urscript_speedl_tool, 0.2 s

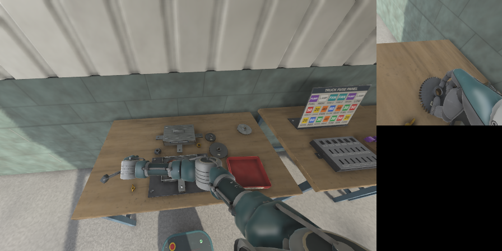R -319 695 301, -8 100 -3, -50 -1 87, 14, tips 19 27 107, 18 67 109, 6 45 63, -10 42 56, -22 42 51. Base. Head -8 47. Camera 1569, 0 73 68, 100 0 0

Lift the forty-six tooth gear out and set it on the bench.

speedl(in_tool([0.133, 0.062, 0.129, 0.03, 0.01, -0.28]), a=5)
rq_move(255)
set_thumb([0.000, 0.000, 0.000])
set_index([0.000, 0.000, 0.000])
set_middle([0.000, 0.000, 0.000])
set_ring([0.000, 0.000, 0.000])
set_little([0.000, 0.000, 0.000])
set_base([0.000, 0.000, 0.00])
set_head([0.00, 0.00])
